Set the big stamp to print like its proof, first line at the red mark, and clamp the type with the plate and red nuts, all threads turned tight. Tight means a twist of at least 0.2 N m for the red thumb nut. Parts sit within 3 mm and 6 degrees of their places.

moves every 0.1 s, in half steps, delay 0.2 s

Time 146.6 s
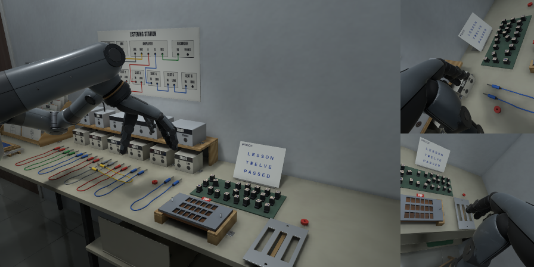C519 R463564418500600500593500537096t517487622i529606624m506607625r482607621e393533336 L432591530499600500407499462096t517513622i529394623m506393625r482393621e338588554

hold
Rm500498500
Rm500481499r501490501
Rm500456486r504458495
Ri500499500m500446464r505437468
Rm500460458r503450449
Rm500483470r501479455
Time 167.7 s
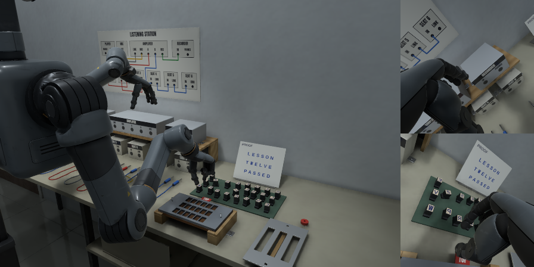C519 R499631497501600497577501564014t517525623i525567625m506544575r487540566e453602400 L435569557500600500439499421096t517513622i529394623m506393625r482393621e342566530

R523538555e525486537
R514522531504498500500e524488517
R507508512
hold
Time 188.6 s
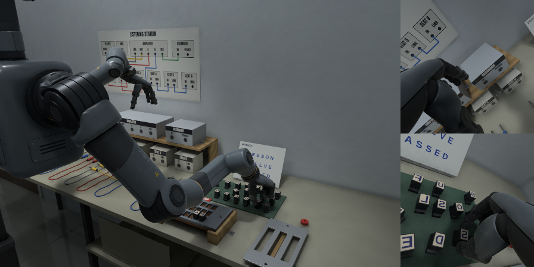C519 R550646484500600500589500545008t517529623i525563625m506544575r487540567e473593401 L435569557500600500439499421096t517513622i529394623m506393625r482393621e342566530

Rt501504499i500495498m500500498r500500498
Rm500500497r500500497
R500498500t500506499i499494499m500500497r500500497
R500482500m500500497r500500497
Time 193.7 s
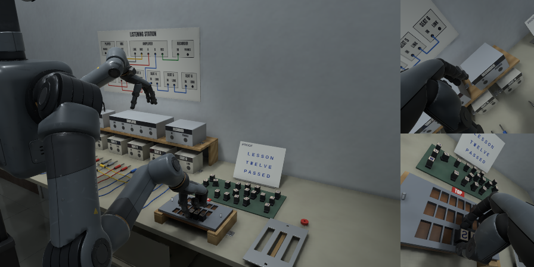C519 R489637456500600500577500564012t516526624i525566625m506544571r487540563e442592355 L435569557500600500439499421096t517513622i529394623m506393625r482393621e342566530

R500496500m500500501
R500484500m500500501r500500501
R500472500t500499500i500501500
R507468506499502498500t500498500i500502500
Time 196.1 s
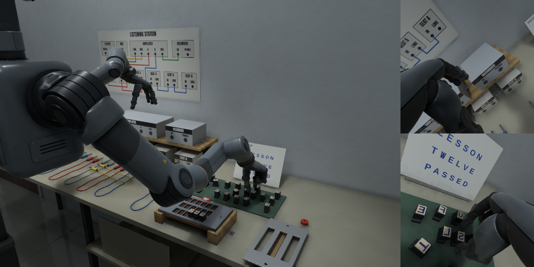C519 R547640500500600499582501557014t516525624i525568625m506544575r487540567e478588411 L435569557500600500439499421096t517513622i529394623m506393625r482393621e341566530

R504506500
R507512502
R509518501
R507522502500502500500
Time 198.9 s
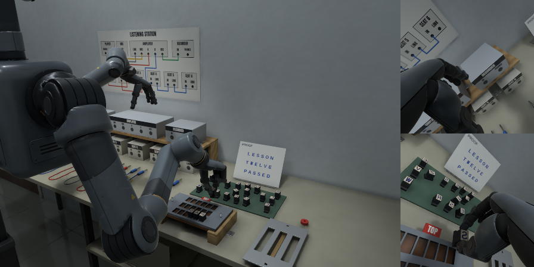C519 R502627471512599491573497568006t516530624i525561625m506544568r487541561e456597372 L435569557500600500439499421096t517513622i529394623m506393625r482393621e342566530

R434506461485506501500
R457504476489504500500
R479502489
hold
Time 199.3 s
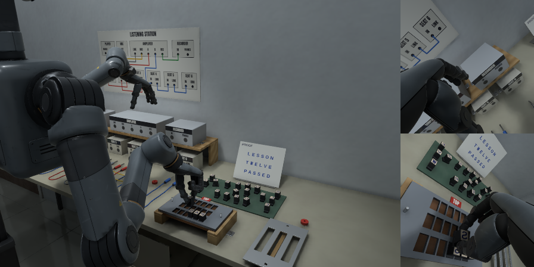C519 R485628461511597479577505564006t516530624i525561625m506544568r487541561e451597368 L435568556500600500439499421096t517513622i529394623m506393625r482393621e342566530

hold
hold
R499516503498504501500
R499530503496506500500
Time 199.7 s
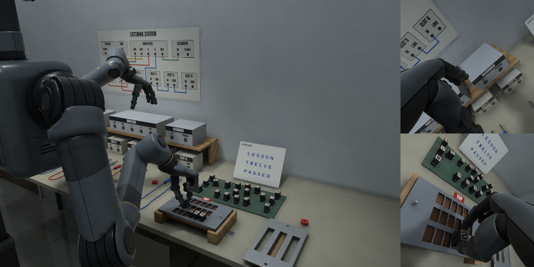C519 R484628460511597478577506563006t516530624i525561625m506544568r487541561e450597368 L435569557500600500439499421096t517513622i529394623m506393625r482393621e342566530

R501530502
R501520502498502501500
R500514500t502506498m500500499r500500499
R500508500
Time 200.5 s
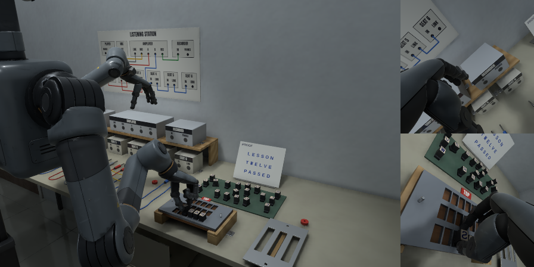C519 R483635461510597476579507560006t516530623i525561625m506544567r487541560e449598369 L435569557500600500439499421096t517513622i529394623m506393625r482393621e342566530

R507510484529500515500
R508510486527500513500
R503508492516500509500
R501502497
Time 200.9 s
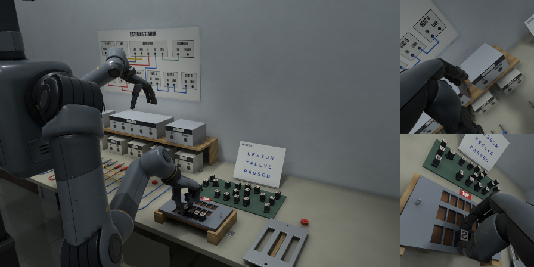C519 R484637459501600495579502561006t516530623i525561625m506544567r487541560e445594359 L435568556500600500439499421096t517513622i529394623m506393625r482393621e342566530

hold
hold
Rt502504500i500496499
Rt501501500i500499500
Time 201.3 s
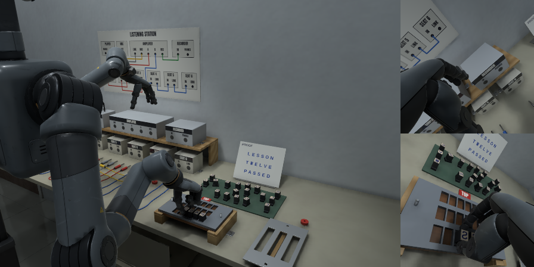C519 R484637459499600498579502561006t516530623i525561625m506544567r487541560e444594357 L435569557500600500439499421096t517513622i529394623m506393625r482393621e342566530

Rt500499500i500501500
Ri500501500
Rt500498500i500502500
Ri500502500
hold
Ri500503500m500500503r500499503
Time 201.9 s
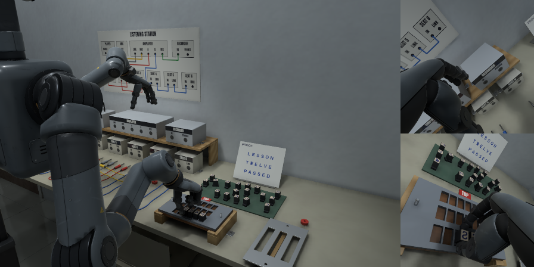C519 R484637459499600498579502561010t516527623i525564625m506544567r487541560e444594358 L435569557500600500439499421096t517513622i529394623m506393625r482393621e342566530

Rt500501500i500502500m500500505r500499505
Rm500500506r500499505
R500496500
R500482500m500500503r500500502
R501470502t500498500i500502500
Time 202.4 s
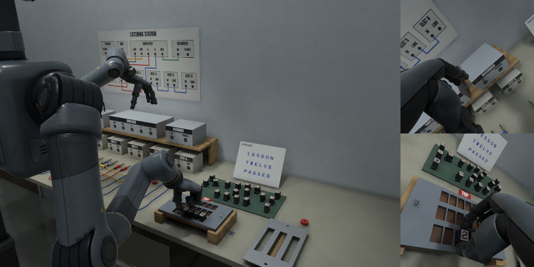C519 R484637459499600498579502561011t516527624i525566625m506544573r487540565e444594358 L435569557500600500439499421096t517513622i529394623m506393625r482393621e342566530

R505468509499502498500
R514472520t500498500
R531482542499506496500e535518551
R547494566497508493500
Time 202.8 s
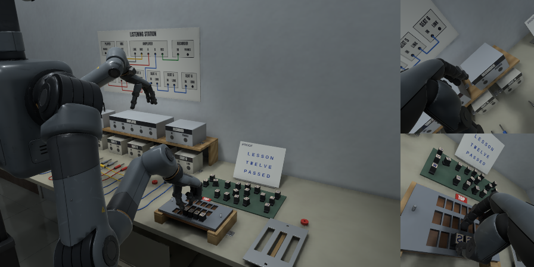C519 R485631460500600498580501561013t516526624i525567625m506544575r487540566e446595360 L435568556500600500439499421096t517513622i529394623m506393625r482393621e342566530

R559498582496510491500
R565498591496512491500
R566498595496512491500
R566500595498508490500
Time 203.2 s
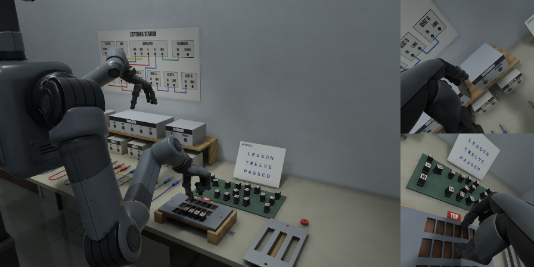C519 R496630475505600495583498555014t516525624i525568625m506544575r487540566e456600380 L435569556500600500439499421096t517513622i529394623m506393625r482393621e342566530

R572508592e546486592
R575518589502498499500e547478583
R577526584505492507500
R576530580508488510500
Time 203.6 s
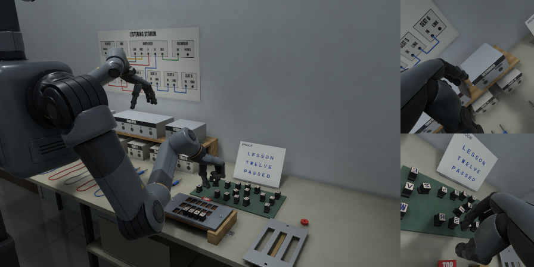C519 R512631495510599493586495551014t516525624i525568625m506544575r487540566e465597402 L435568557500600500439500421096t517513622i529394623m506393625r482393621e341566530

R574530576508486510500
R569530568507486508500
R552522551507490506500
R531514531504494505500
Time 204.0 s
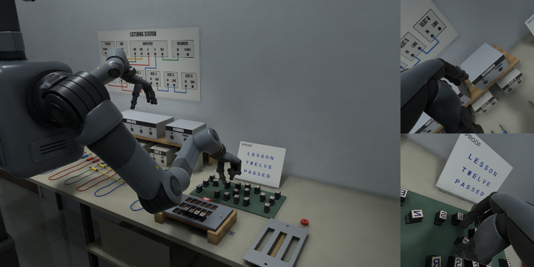C519 R528637512503600497581499558014t516525624i525568625m506544575r487540566e473590418 L435569557500600500439500421096t517513622i529394623m506393625r482393621e342566530

R514508514503496503500
hold
R501500497
hold
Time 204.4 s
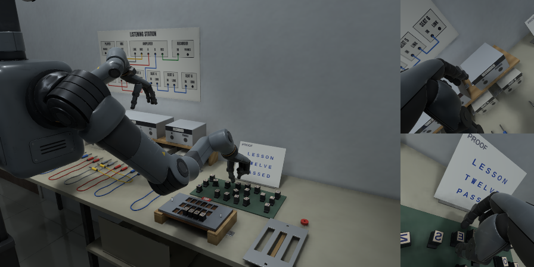C519 R534639519499600500579501561014t516525624i525568625m506544575r487540566e475587423 L435569557500600500439499421096t517513622i529394623m506393625r482393621e342566530

hold
hold
R504508500
R507514502
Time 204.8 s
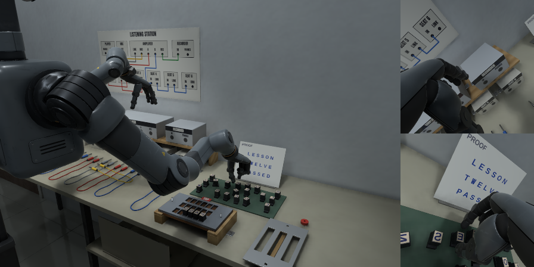C519 R534639518500600500579500561014t516525624i525568625m506544575r487540566e475587423 L435569557500600500439499421096t517513622i529394623m506393625r482393621e342566530

R509520501
R507524502
R504520500
R500514500t501503500i500496500
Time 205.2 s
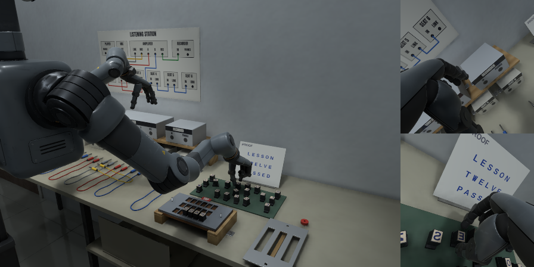C519 R536644519500600500579500561014t516525624i525568625m506544575r487540566e475586424 L435569557500600500439499421096t517513622i529394623m506393625r482393621e342566530

R500508500t500505500i499494500
Rt500505500i499494500
R500500500t500504500i499493499
Rt501501500i500497499
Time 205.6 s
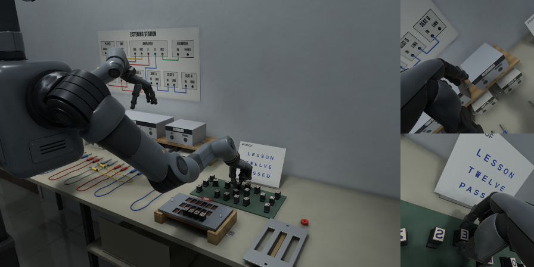C519 R536646519500600500579500561008t517529624i525563626m506544575r487540566e474586425 L435569557500600500439499421096t517513622i529394623m506393625r482393621e342566530

Rt501505499i500494498m500500498r500500499
R500498500m500500497r500500497
R500482500t501506498i500494498m500500497
R499464498m500500497r500500497
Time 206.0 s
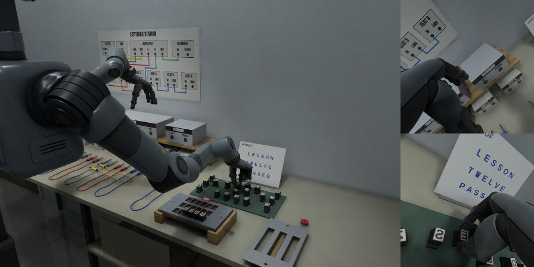C519 R536646519500600500579500561007t517529624i525561625m506544573r487540565e474586425 L435569557500600500439499421096t517513622i529394623m506393625r482393621e342566530

R493450494m500500497r500500497
R485442484501498497500m500500497
R467452464503494497500e500522440
R448470443503490497500m500500498r500501499e491532416
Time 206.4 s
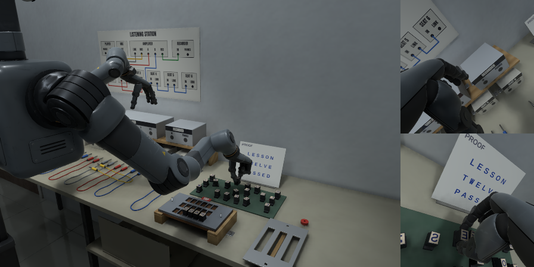C519 R534636517501600500578499562006t517529623i525561625m506544569r487540561e475587421 L435569557500600500439499421096t517513622i529394623m506393625r482393621e342566530

R431478426504486494500e478538399
R421476417504486494500e468534390
R415478413502488495500e465526391
R413482413498490494500
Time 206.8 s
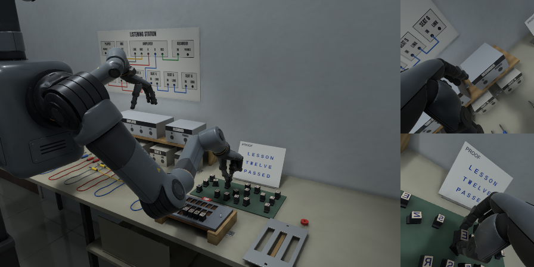C519 R520630503505600504572494569006t517529623i525561625m506544567r487541560e471595400 L435569557499600500439499421096t517513622i529394623m506393625r482393621e342566530

R412492416490498495500
R413498418483504496500
R413502420480508497500
R413504420478512498500
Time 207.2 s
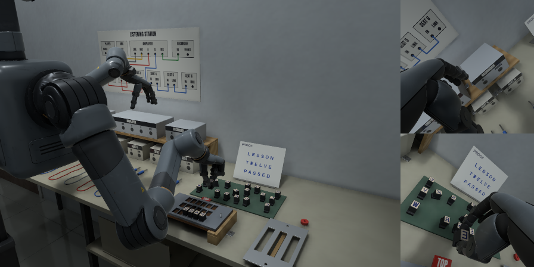C519 R502627485509600499570494571006t517529623i525561625m506544567r487541560e462598381 L435568556500600500439499421096t517513622i529394623m506393625r482393621e342566530

R417506423477512496500e463502460
R423506429478510498500e469498465
R442504445482508498500
R463504465489506500500
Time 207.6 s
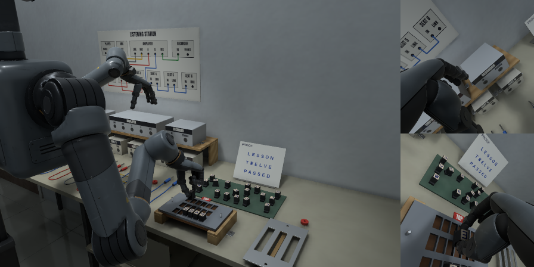C519 R484628468511598483576503565006t517529623i525561625m506544567r487541560e453598372 L435568557500600500439499421096t517513622i529394623m506393625r482393621e342566530

R482504486
hold
R500500500498500501500
R500500500
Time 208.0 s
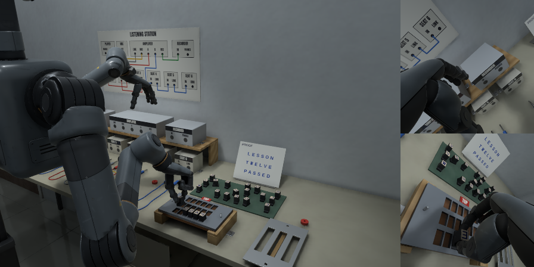C519 R479628463511597478577505563006t517529623i525561625m506544567r487541560e450598370 L435569557500600500439499421096t517513622i529394623m506393625r482393621e341566530

R500502500498500501500
R500516500
R500530500498500501500
R500530500
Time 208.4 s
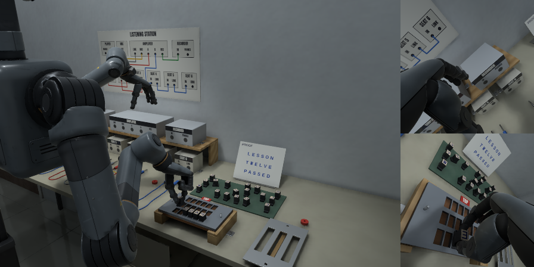C519 R479629463510597477577507563006t517529623i525561625m506544567r487541560e451598370 L435569557500600500439499421096t517513622i529394623m506393625r482393621e341565530

R500522500
R501512502
R501508502
R500504504
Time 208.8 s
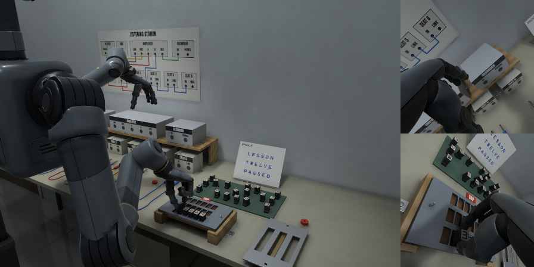C519 R479634463510597476577507563006t517529623i525561625m506544567r487541560e450598370 L435569557500600500439499421096t517513622i529394623m506393625r482393621e341565530

R498502505503500501500
R501502497515500505500
R504506488528500511500
R507510484529500515500
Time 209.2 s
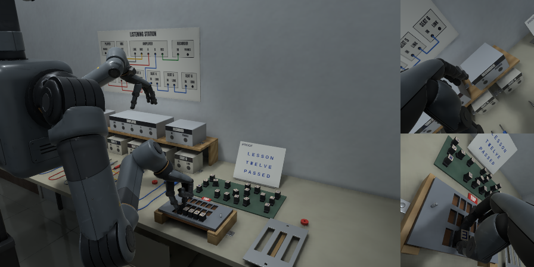C519 R479635464509598481577506563007t516529623i525561625m506544567r487541560e449598368 L435569557500600500439499421096t517513622i529394623m506393625r482393621e341565530

R508510486525502514500
R503508492516502509500
hold
R500502500
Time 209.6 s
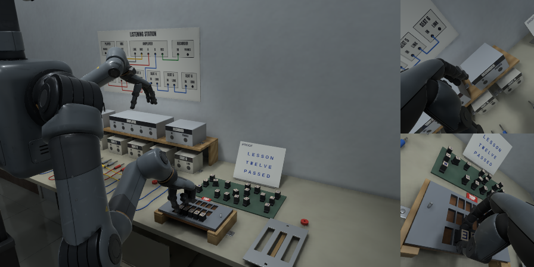C519 R480637462499600499578501563006t517529623i525561625m506544567r487541560e445594358 L435568556500600500439499421096t517513622i529394623m506393625r482393621e341566530

hold
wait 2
Rt500503500i500497500
R500500500t499500500i500499500
Rt500499500i500501500
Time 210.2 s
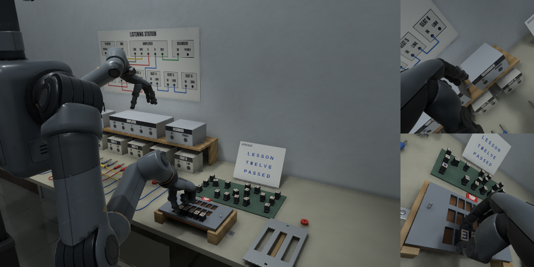C519 R480637462499600499578501563007t516529623i525561625m506544567r487541560e445594358 L435569557500600500439499421096t517513622i529394623m506393625r482393621e341566530

Rt500498500i500502500
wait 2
Ri500502500m500500502r500500502
Rt501500500m500500505r500499504
Ri500502500m500500506r500499505
hold
Rm500500503r500500502
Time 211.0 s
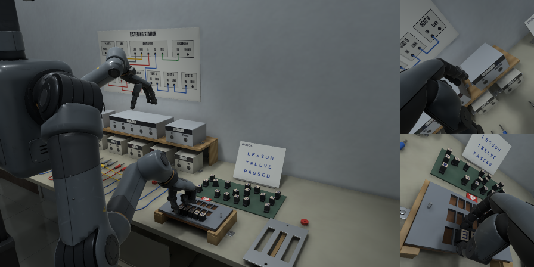C519 R480637462499600499578501563011t516527623i525565625m506544571r487540563e445594358 L435569557500600500439499421096t517513622i529394623m506393625r482393621e341565530

hold
R500490500r500500501e510498498
R500476500
R505468502t500498500i500502500
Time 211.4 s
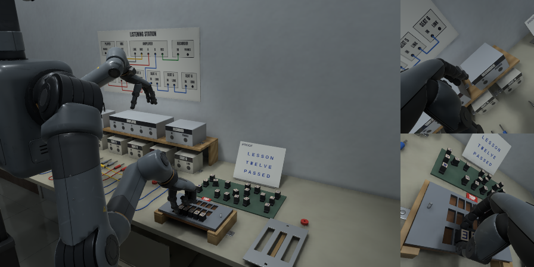C519 R480636462499600499578501563011t517527623i525565625m506544575r487540566e446594358 L435569557500600500439499421096t517513622i529394623m506393625r482393621e342566530

R514468509497502499500
R534476521494508500500
R557488536490516502500
R576496548488520502500
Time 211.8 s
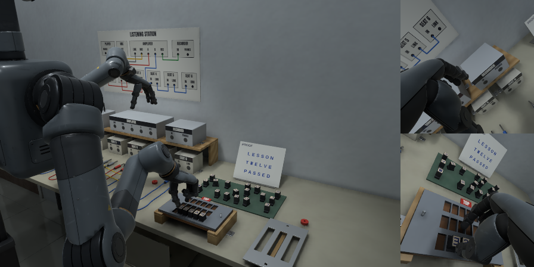C519 R483630464500600497579502561014t517525623i525567625m506544575r487540567e449595362 L435568556500600500439500421096t517513622i529394623m506393625r482393621e342566530

R590498555486524503500
R595500558488524502500
R599504556492520501500e555494593
R602514549500512500500e552486568
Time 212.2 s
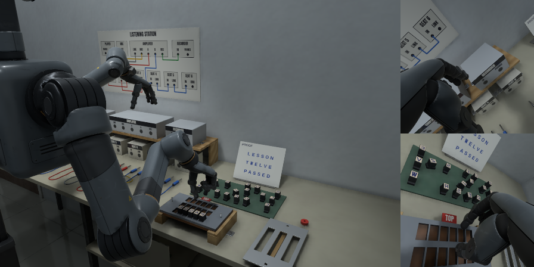C519 R502630475496599488588509546014t517525623i525567625m506544575r487540567e459599384 L435569557500600500439499421096t517513622i529394623m506393625r482393621e342566530

R606526541507504497500e542484542
R603534533514498492500e533484524
R597536529516496492500
R581532520517496494500
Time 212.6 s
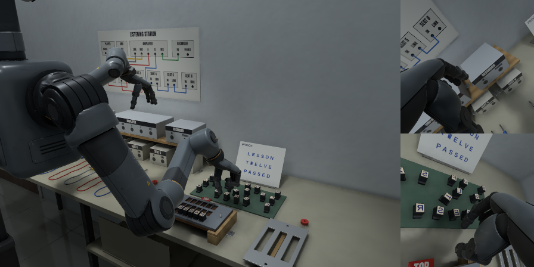C519 R524635484496600491590507542014t517525623i525567625m506544575r487540567e469596395 L435569557500600500439499421096t517513622i529394623m506393625r482393621e341566530

R554522513513496495500
R531512507
hold
R502502499501500497500
